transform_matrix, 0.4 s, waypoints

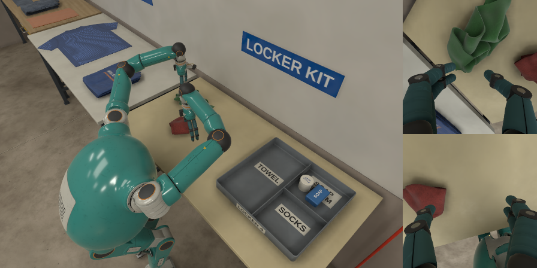R 418 129 922, 0 0 -100, -14 -99 0, 126, tips 0 -73 146, 12 72 146, -12 72 147. L 542 453 959, 8 12 -99, -51 -85 -15, 51, tips 0 35 145, 12 -33 146, -12 -33 146. Base. Camera 38 -748 1856, 31 62 -72, 88 -48 -3
right matrix: 0.991 -0.137 -0.004 0.418 -0.137 -0.991 -0.001 0.129 -0.003 0.001 -1.000 0.922; gripper: 0.126; thumb: 0.000 -0.073 0.146; index: 0.012 0.072 0.146; middle: -0.012 0.072 0.147
left matrix: 0.855 -0.511 0.083 0.542 -0.518 -0.847 0.122 0.453 0.008 -0.147 -0.989 0.959; gripper: 0.051; thumb: 0.000 0.035 0.145; index: 0.012 -0.033 0.146; middle: -0.012 -0.033 0.146
base: 0.000 0.000 0.000

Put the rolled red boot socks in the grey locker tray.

right matrix: 0.999 0.034 -0.003 0.397 0.034 -0.999 0.004 0.243 -0.003 -0.004 -1.000 0.907; thumb: 0.000 -0.074 0.145
left matrix: 0.855 -0.512 0.084 0.541 -0.518 -0.847 0.121 0.453 0.009 -0.147 -0.989 0.959; index: 0.012 -0.034 0.146; middle: -0.012 -0.034 0.146
